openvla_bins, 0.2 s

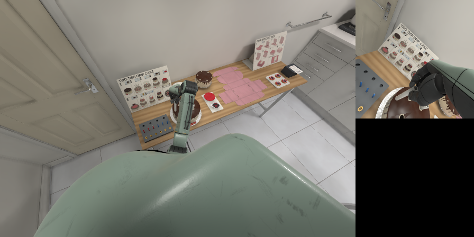R -15 -126 896, 3 48 88, -51 -75 43, 7, tips 20 44 149, 31 72 149, 8 69 149, -14 50 73. Base. Head -44 60. Camera 1751, 0 -50 -87

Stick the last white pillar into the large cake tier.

161 121 131 128 135 140 0 128 128 128 128 128 128 128 128 128 128 128 128 128 128 128 128 128
